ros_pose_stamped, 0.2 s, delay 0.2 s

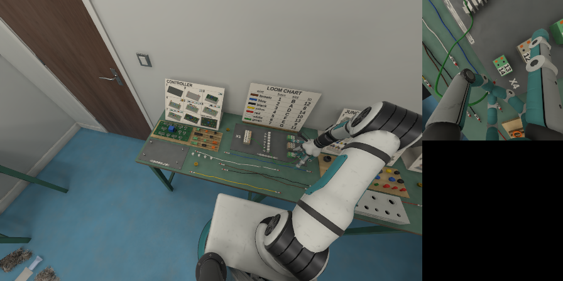R 570 -203 926, -3 24 -97, 5 -97 -24, 2, tips 0 -9 132, 100 -32 140, 6 5 130, -6 8 134, -90 -29 145. Base. Camera 12 203 1761, 53 14 -83, 25 -97 0
pose: {position: {x: 0.5702, y: -0.2030, z: 0.9264}, orientation: {x: -0.992, y: -0.027, z: 0.013, w: 0.120}}
gripper: {position: 0.0017}
thumb: {thumb_x: 0.0000, thumb_y: -0.0094, thumb_z: 0.1325}
index: {index_x: 0.1003, index_y: -0.0324, index_z: 0.1398}
middle: {middle_x: 0.0056, middle_y: 0.0045, middle_z: 0.1302}
ring: {ring_x: -0.0064, ring_y: 0.0077, ring_z: 0.1336}
little: {little_x: -0.0898, little_y: -0.0287, little_z: 0.1452}
base: {forward: 0.0000, left: 0.0000, turn_left: 0.000}

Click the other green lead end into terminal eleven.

pose: {position: {x: 0.5705, y: -0.2060, z: 0.9543}, orientation: {x: -0.961, y: 0.250, z: 0.024, w: 0.119}}
gripper: {position: 0.0000}
thumb: {thumb_x: 0.0000, thumb_y: -0.0047, thumb_z: 0.1283}
index: {index_x: 0.1010, index_y: -0.0324, index_z: 0.1393}
middle: {middle_x: 0.0032, middle_y: 0.0039, middle_z: 0.1288}
ring: {ring_x: -0.0012, ring_y: 0.0013, ring_z: 0.1279}
little: {little_x: -0.0897, little_y: -0.0286, little_z: 0.1452}
base: {forward: -0.0001, left: -0.0002, turn_left: 0.000}
